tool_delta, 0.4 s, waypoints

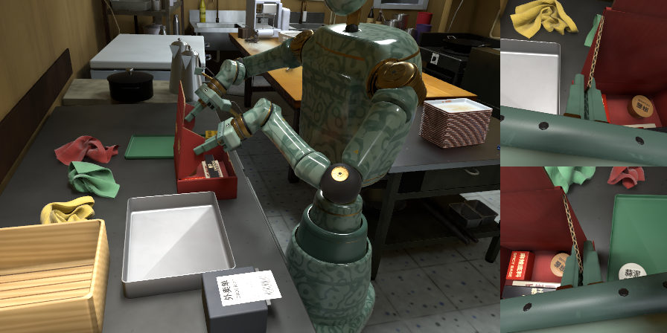R -187 463 1238, -68 67 -30, -42 -2 91, 2. L -124 465 993, -86 51 -3, -3 2 100, 2. Base. Camera 637, 2 46 89, 100 -4 0

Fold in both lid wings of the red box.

R476482497481527520498 L475515495523526484498 B500500500
